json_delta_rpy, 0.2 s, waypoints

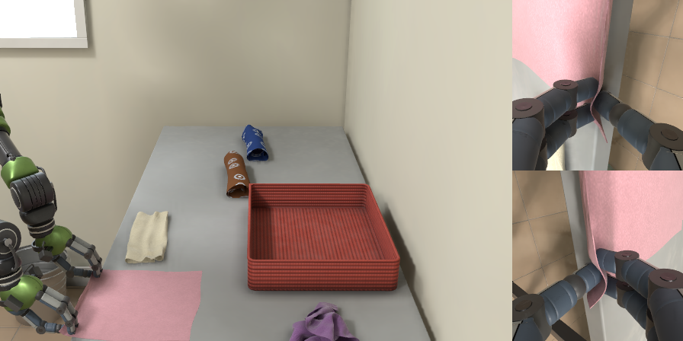R 301 -109 811, 74 -1 -67, 67 -1 74, 0, tips 0 -4 145, 12 5 147, -12 5 148. L 302 106 812, 74 -1 -67, -67 1 -74, 0, tips 0 5 147, 12 -7 148, -12 -6 148. Base. Camera 677 -1199 1587, 0 93 -37, 100 0 0

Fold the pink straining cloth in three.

{"right": {"position": {"x": -0.7, "y": -0.7, "z": 0.0}, "rotation": {"roll": -0.1, "pitch": 0.1, "yaw": 0.0}, "thumb": {"thumb_x": 0.0, "thumb_y": 27.6, "thumb_z": -18.2}, "index": {"index_x": 0.0, "index_y": -22.8, "index_z": -12.6}, "middle": {"middle_x": 0.0, "middle_y": -23.4, "middle_z": -12.8}}, "left": {"position": {"x": 0.0, "y": 0.5, "z": -0.3}, "rotation": {"roll": 0.0, "pitch": 0.1, "yaw": 0.1}, "thumb": {"thumb_x": 0.0, "thumb_y": -13.8, "thumb_z": -6.7}, "index": {"index_x": 0.0, "index_y": 11.9, "index_z": -5.0}, "middle": {"middle_x": 0.0, "middle_y": 11.0, "middle_z": -5.0}}}
